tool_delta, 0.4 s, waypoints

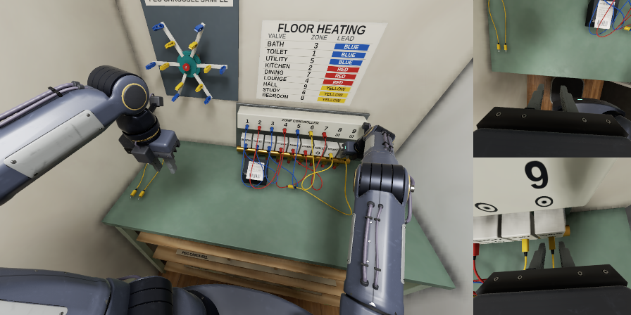R 516 575 617, 9 86 50, 98 0 -18, 26. L -189 346 330, 3 99 15, 98 0 -18, 32. Base. Camera 709, 0 69 73, 100 0 0

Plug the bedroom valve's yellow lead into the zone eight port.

R487494415504500493500 L500500500 B500500500
